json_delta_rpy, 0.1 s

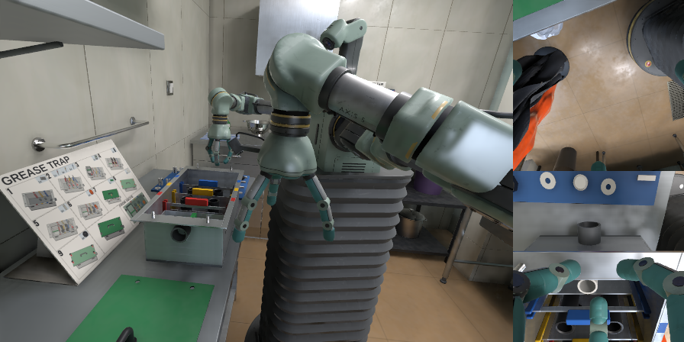R 400 -224 187, 1 6 -100, -77 63 3, 39, tips 0 -27 146, 24 14 147, -24 14 147. L 284 410 276, 0 0 -100, 0 -100 0, 142, tips 0 82 147, 71 -41 147, -71 -41 147. Base. Camera 382 790 492, -13 -94 -32, -99 11 7

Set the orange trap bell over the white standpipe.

{"right": {"position": {"x": -8.3, "y": -18.6, "z": -7.6}, "rotation": {"roll": -0.7, "pitch": -0.2, "yaw": 0.0}, "grip": 0.28}}
